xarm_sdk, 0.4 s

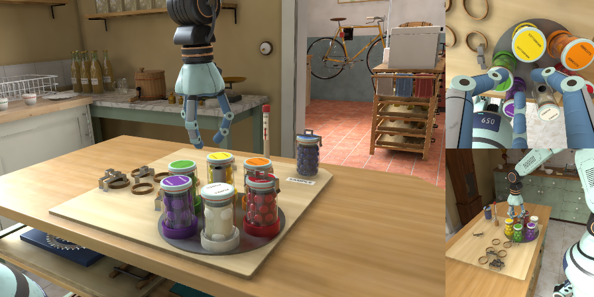R 450 -98 166, 3 0 -100, -33 -95 -1, 35, tips 0 -26 146, 22 13 147, -22 13 147. Base. Camera -143 -511 366, 81 51 -30, 52 -85 -4
arm.set_servo_cartesian([449.7, -97.5, 166.2, -179.6, -1.6, -19.0])
arm.set_gripper_position(210)
arm.move_thumb(0.0, -25.8, 146.5)
arm.move_index(21.9, 13.0, 146.7)
arm.move_middle(-22.0, 12.7, 146.7)
base.move(0.0, 0.0, 0.0)

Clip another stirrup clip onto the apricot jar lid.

arm.set_servo_cartesian([476.6, 12.1, 157.3, -179.6, -0.7, -8.7])
arm.set_gripper_position(211)
arm.move_thumb(0.0, -25.9, 146.5)
arm.move_index(22.0, 13.0, 146.7)
arm.move_middle(-22.4, 12.4, 146.9)
